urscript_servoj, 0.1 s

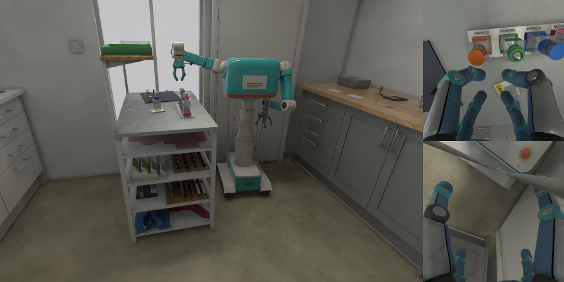R joints -34 7 -26 122 -6 -87 28, 130 -214 579, -1 0 -100, 98 -21 -1, 126, tips 0 -73 123, 72 0 123, 0 72 123, -72 0 123. L joints 80 95 89 104 72 102 41, -193 576 1064, 0 0 -100, -68 -73 1, 33, tips 0 24 123, 23 0 123, 0 -23 123, -24 0 123. Torso joints 390. Base. Camera -1876 575 1356, 90 -13 -42, -13 -99 2
servoj([-0.5886, 0.1233, -0.4511, 2.1243, -0.1079, -1.5116, 0.4936]) # right
rq_move(0) # right
set_thumb([0.000, -0.073, 0.123]) # right
set_index([0.072, 0.000, 0.123]) # right
set_middle([0.000, 0.072, 0.123]) # right
set_ring([-0.072, 0.000, 0.123]) # right
servoj([1.3911, 1.6633, 1.5561, 1.8197, 1.2480, 1.7827, 0.7235]) # left
rq_move(187) # left
set_thumb([0.000, 0.024, 0.123]) # left
set_index([0.023, 0.000, 0.123]) # left
set_middle([0.000, -0.023, 0.123]) # left
set_ring([-0.024, 0.000, 0.123]) # left
set_torso([0.390])
set_base([0.000, 0.000, 0.0000])

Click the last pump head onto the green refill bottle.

servoj([-0.5885, 0.1237, -0.4504, 2.1267, -0.1067, -1.5139, 0.4929]) # right
servoj([1.4217, 1.4882, 1.5467, 1.9169, 1.2594, 1.8030, 0.8148]) # left
set_index([0.024, 0.000, 0.123]) # left
set_base([0.000, 0.000, 0.0002])
